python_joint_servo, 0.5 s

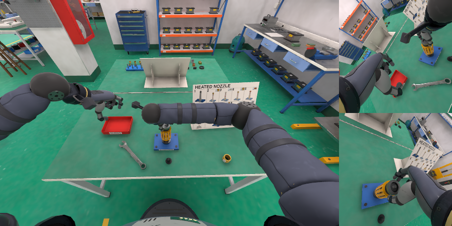R joints 74 8 -90 99 41 -109 118, 498 20 185, 1 2 -100, 85 -53 0, 54, tips 15 12 125, 24 81 125, 6 81 125, -10 40 66, -21 39 59. L joints 55 68 -44 127 73 -73 23, 466 239 308, 0 0 -100, -87 49 0, 38, tips 15 -10 114, 15 -83 115, 7 -44 74, -10 -40 66, -21 -39 60. Torso joints 775. Base. Head 0 48. Camera 129 0 685, 67 0 -74, 0 -100 0
right.servo_j([1.289, 0.138, -1.569, 1.729, 0.722, -1.898, 2.056])
right.gripper.move(0.054)
right.move_thumb(0.015, 0.012, 0.125)
right.move_index(0.024, 0.081, 0.125)
right.move_middle(0.006, 0.081, 0.125)
right.move_ring(-0.010, 0.040, 0.066)
right.move_little(-0.021, 0.039, 0.059)
left.servo_j([0.959, 1.194, -0.765, 2.214, 1.275, -1.282, 0.407])
left.gripper.move(0.038)
left.move_thumb(0.015, -0.010, 0.114)
left.move_index(0.015, -0.083, 0.115)
left.move_middle(0.007, -0.044, 0.074)
left.move_ring(-0.010, -0.040, 0.066)
left.move_little(-0.021, -0.039, 0.060)
torso.move(0.775)
base.move(0.000, 0.000, 0.000)
head.move(0.001, 0.837)

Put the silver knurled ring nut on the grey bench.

right.servo_j([1.395, -0.014, -1.662, 1.476, 1.037, -2.015, 2.520])
right.move_index(0.024, 0.082, 0.125)
left.servo_j([0.960, 1.194, -0.765, 2.214, 1.276, -1.283, 0.408])
left.move_ring(-0.010, -0.040, 0.065)
